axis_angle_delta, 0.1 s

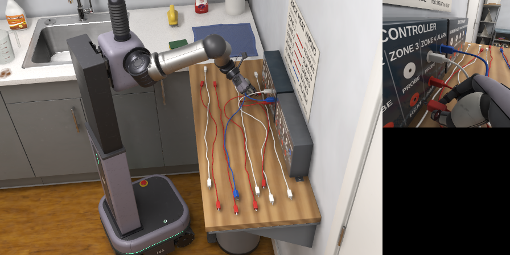R 528 -245 53, 65 -28 -70, -39 -92 0, 3, tips 13 28 105, 13 50 106, 5 38 53, -9 36 47. Base. Camera -377 -1566 1328, 30 67 -68, 89 -45 -5

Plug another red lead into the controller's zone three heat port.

position: 1.1 -0.6 -0.5; rotation: 0.74 0.68 0.00 0.1; gripper: 0.0; thumb: 0.1 1.4 -0.5; index: 0.2 -1.4 -0.5; middle: 0.0 0.0 0.0
base: 0.0 0.0 0.0
